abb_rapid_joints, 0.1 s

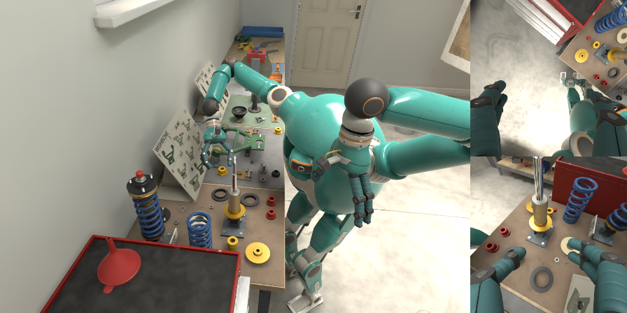R joints 81 101 -65 134 122 -35 42, 397 -162 204, 17 70 -70, 99 -13 10, 65, tips 0 -44 146, 12 38 146, -12 38 146. L joints 43 136 6 103 -40 103 -64, 328 362 449, 0 0 -100, 0 -100 0, 126, tips 0 75 145, 12 -74 147, -12 -74 147. Torso joints 417. Base. Camera 741 686 895, -36 -73 -58, -90 44 0
T_ROB_R: MoveAbsJ [81.0,101.5,-64.9,133.8,122.3,-35.2,41.7], vmax, fine, tool0;
T_ROB_R: g_MoveTo 65.4;
T_ROB_R: Set_thumb [0.0,-44.4,145.6];
T_ROB_R: Set_index [11.5,38.0,146.1];
T_ROB_R: Set_middle [-11.5,38.2,146.1];
T_ROB_L: MoveAbsJ [42.9,135.5,6.0,103.4,-40.1,103.1,-63.7], vmax, fine, tool0;
T_ROB_L: g_MoveTo 126.1;
T_ROB_L: Set_thumb [0.0,75.1,145.4];
T_ROB_L: Set_index [11.5,-74.1,146.5];
T_ROB_L: Set_middle [-11.5,-74.1,146.5];
Set_torso [416.6];
Set_base [0.0,0.0,0.0];

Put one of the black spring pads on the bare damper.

T_ROB_R: MoveAbsJ [68.9,101.9,-65.6,129.7,138.9,-31.2,9.4], vmax, fine, tool0;
T_ROB_R: g_MoveTo 65.2;
T_ROB_R: Set_thumb [0.0,-42.4,145.6];
T_ROB_R: Set_index [11.5,41.0,147.1];
T_ROB_R: Set_middle [-11.5,41.2,147.1];
T_ROB_L: MoveAbsJ [42.8,135.6,6.0,103.4,-40.1,103.1,-63.8], vmax, fine, tool0;
Set_base [-0.1,0.0,0.0];
